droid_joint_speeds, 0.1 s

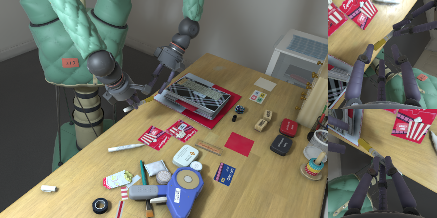R joints -23 59 14 82 22 40 95, 457 187 861, -29 46 -84, 96 10 -27, 15. L joints 36 25 6 128 57 24 119, 408 265 896, 30 -51 -81, 42 -69 59, 44. Torso joints 255. Camera 1225 63 1463, -75 23 -62, 21 97 11

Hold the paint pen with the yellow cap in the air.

[0.00, 0.00, 0.00, 0.00, 0.00, 0.00, 0.00, 1.00, -0.03, 0.10, 0.21, -0.15, 0.49, -0.08, -0.45, 0.63, 0.000]
